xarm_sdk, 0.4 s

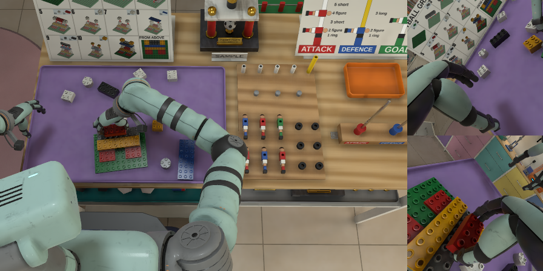R 438 34 863, 0 0 -100, -16 99 0, 58, tips 13 5 104, 20 76 105, 5 76 105. L 431 251 923, 1 0 -100, -96 30 -1, 66, tips 13 0 105, 20 -79 105, 5 -79 106. Base. Camera 20 -237 1949, 35 0 -94, 1 -100 0
right.set_servo_cartesian([438.4, 34.1, 863.0, -179.9, -0.2, -170.7])
right.set_gripper_position(615)
right.move_thumb(13.1, 5.1, 104.3)
right.move_index(19.7, 76.0, 105.2)
right.move_middle(5.3, 76.0, 104.9)
left.set_servo_cartesian([431.0, 250.5, 922.7, -179.6, -0.2, -107.2])
left.set_gripper_position(700)
left.move_thumb(12.8, 0.4, 104.9)
left.move_index(20.0, -78.6, 105.3)
left.move_middle(5.2, -78.5, 105.5)
base.move(0.0, 0.0, 0.0)

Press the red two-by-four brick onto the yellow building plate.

right.set_servo_cartesian([438.6, 34.1, 859.4, -180.4, -0.2, -170.7])
right.set_gripper_position(457)
right.move_thumb(14.0, 24.1, 102.8)
right.move_index(19.0, 66.3, 105.2)
right.move_middle(5.2, 65.9, 103.9)
left.set_servo_cartesian([431.0, 250.0, 922.9, -179.6, -0.1, -107.2])
left.set_gripper_position(701)
left.move_thumb(13.0, -0.5, 104.9)
left.move_index(19.9, -77.9, 105.3)
left.move_middle(5.2, -78.7, 105.5)
base.move(0.1, -0.1, 0.0)
